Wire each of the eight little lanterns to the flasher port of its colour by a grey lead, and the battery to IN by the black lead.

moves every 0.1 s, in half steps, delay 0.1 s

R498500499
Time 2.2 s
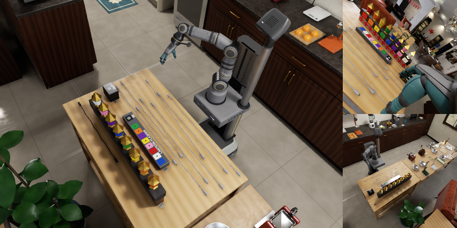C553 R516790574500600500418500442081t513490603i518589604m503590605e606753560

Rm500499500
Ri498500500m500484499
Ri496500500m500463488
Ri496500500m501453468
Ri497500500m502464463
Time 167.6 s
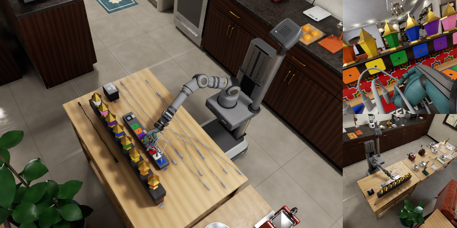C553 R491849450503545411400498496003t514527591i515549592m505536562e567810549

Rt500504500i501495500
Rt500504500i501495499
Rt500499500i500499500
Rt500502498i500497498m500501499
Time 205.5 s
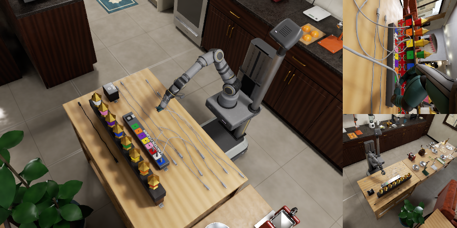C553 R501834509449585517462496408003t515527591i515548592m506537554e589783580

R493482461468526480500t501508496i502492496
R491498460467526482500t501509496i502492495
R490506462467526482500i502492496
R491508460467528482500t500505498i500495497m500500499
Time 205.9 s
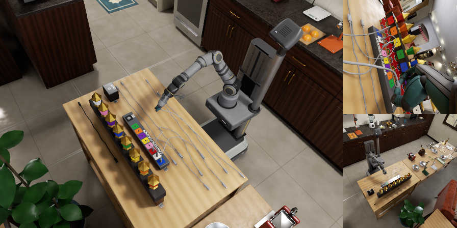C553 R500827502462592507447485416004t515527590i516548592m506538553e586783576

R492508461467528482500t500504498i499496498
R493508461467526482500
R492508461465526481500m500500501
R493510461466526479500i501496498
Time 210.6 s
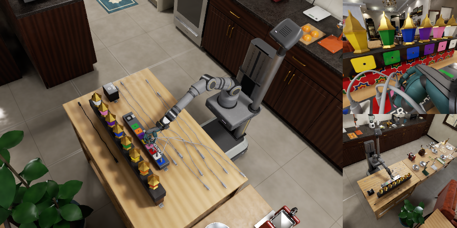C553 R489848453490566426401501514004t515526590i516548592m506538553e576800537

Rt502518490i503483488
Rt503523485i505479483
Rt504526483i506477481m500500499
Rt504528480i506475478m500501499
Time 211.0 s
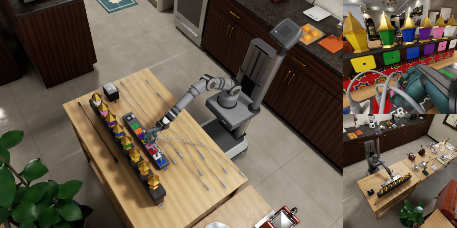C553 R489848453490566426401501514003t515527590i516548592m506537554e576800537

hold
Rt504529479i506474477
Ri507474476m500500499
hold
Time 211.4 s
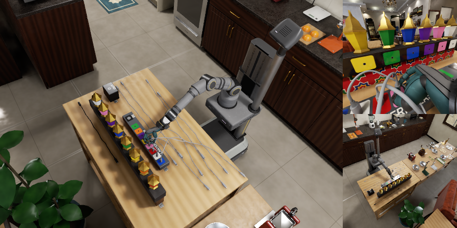C553 R489848453490566426401501514003t515527591i516548593m506538553e576800537

R500506500t505529477i507473475
R500510500
R500514500
R500516500
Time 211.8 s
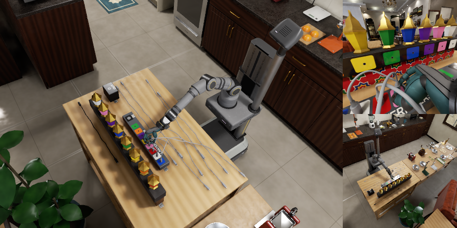C553 R489848453490566426401501514003t515528591i515548593m506538552e576800537

hold
hold
hold
hold
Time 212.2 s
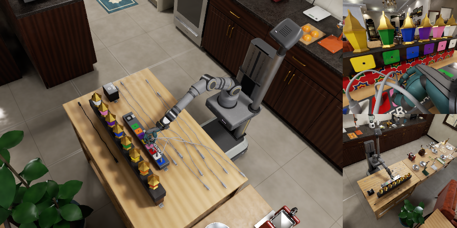C553 R489849453490566426401501514002t516528592i515548593m506538552e576800537

hold
R501512498501500503500
R501512498502500505500
R501512498502500510500
R499512497502500510500
hold
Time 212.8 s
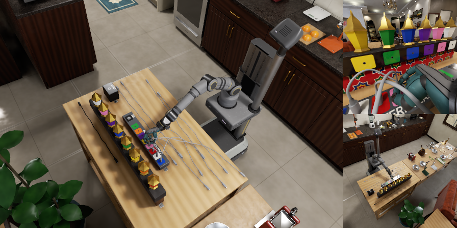C553 R489849453488566426401497514002t516528592i515548593m506538552e578799536

hold
hold
hold
hold
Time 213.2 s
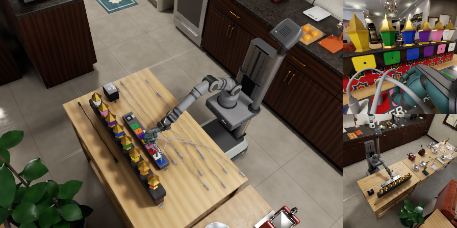C553 R489849453485566426401494514002t517528592i515548593m506538552e579799534

R498512499502504501500
R498514499502506501500
R501518498501508503500
R499518497501508503500
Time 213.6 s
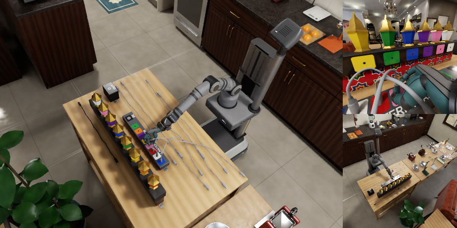C553 R489849453483566427402493516002t517528592i515548593m506538552e581798532

R499520497502508501500
R499520497502506501500
hold
hold
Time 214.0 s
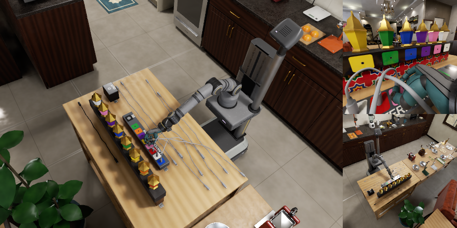C553 R489850453479566427402491520002t519529591i515548592m506538552e584798528

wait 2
R499512497t499525481i506475480
R500508500t499522485i505478484
R500504500501500494500t498518489i504481488
R500500500499500488500t498517490i504482489
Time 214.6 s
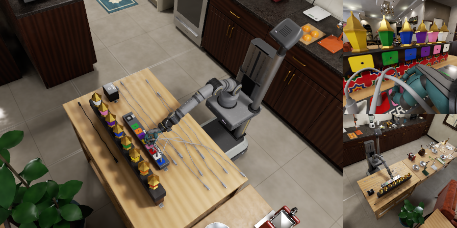C553 R489850453479566428402491520002t519528591i515548593m506538552e585798527

R500498500t497512493i502488493m500500502
Rt496503498i500499497m500499505
Rt496496500i499507499m500499508
Rt496495500i498508499m500499507
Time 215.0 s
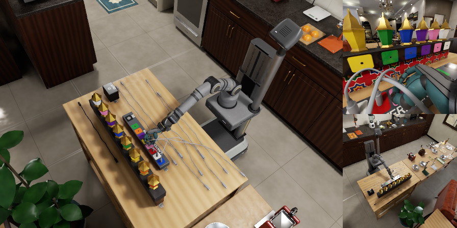C553 R489850453482566427402496520002t518528591i517548593m506537554e582798531

Rt497494500i498508500m500500505
Rt499497499i499504500
R499498502t500499499i500501500
Ri500499500
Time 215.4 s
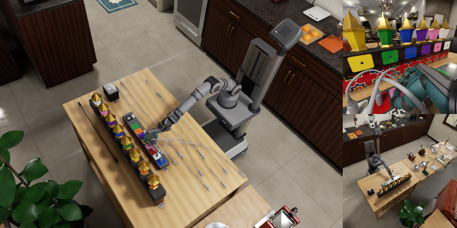C553 R489850453482566427402496520011t514523591i514557592m506537562e582798531

R499494502498500495500t500501500
R499488502497500492500
R499482502497500492500
R499480502
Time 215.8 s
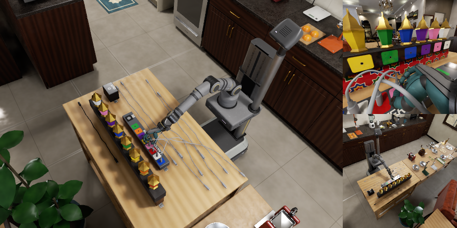C553 R489850453483566427402497520011t514523590i514556592m506537562e581798533

hold
hold
hold
hold
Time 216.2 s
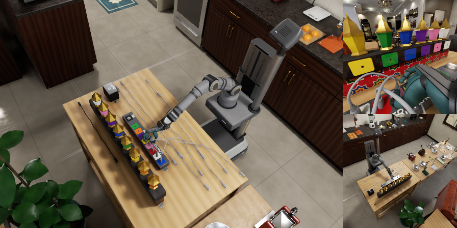C553 R489847453485566427402500520010t514524591i514556592m506537562e580798534

R501492498
R500488496
R500486496
hold
hold
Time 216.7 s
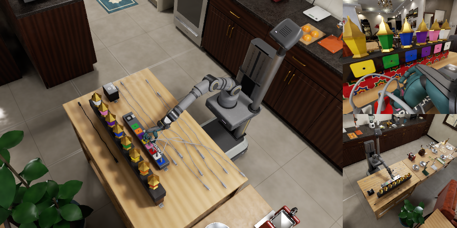C553 R489845453485566426402500520010t514524591i514556592m506537562e580798534

hold
R499500502t500502500i500497500
Rt501504500i501495500
hold
Rt500503500i500495500
Rt500502500i500495500
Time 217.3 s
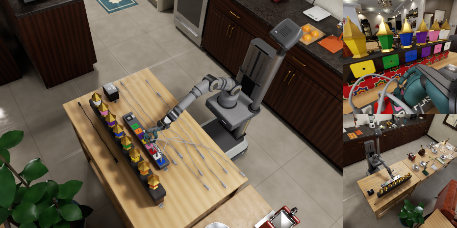C553 R489845453485566426402500520005t515527591i515551592m506537562e580798534

Ri501495500
Rt500502500i501495500
Rt500503500i501495500
Rt500504500i501495499
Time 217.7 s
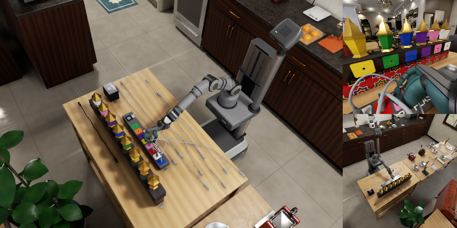C553 R489845453485566426402500520000t515529591i516546592m506537562e580798534

Rt500501499i500498499
Rt501506497i501494496m500500499
Rt501510495i501491494m500500497
Rt501511494i502490493
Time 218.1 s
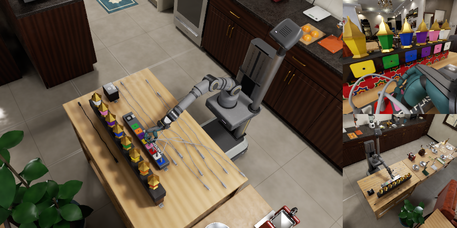C553 R489845453485566426402500520000t515529591i516544592m506537561e580798534

Rm500500497
Rm500500497
hold
Ri502490494m500500497
hold
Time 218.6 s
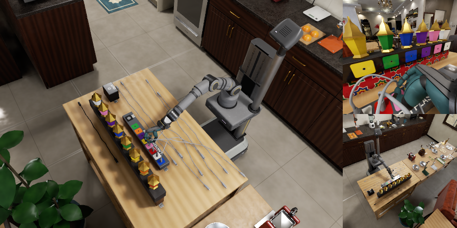C553 R489845453485566426402500520000t514529591i516544592m506537556e580798534

hold
R500504500t502515491i503486490m500500498
R500506500t502516490i503485489
R500510500t502517490m500501498
R500514500
R497518501
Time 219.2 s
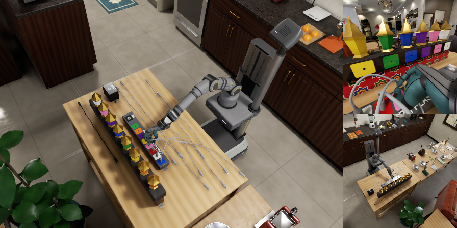C553 R489845453485566426402500520000t514529591i516544592m506537554e580798534

R497520501
R497524501
R498522499
Rt502514492i503488491
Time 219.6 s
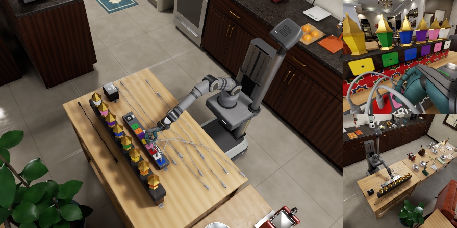C553 R489848453485566427402500520000t515533589i516541590m506538553e580798534

Rt502512494i503489493
Rt501511494i502490494
Rt501507497i501494497m500500499
Rt501508496i502493495
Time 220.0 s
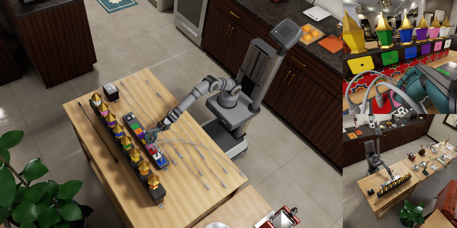C553 R489849453485566426402500520000t515533590i516541591m506538553e580799534

Rt501510495i502491494
Rt501511494i502490493
Rt502513493i503489492
R501498503m500500501
R503496508t502512494
R503494512t501510495i502491494e498490513
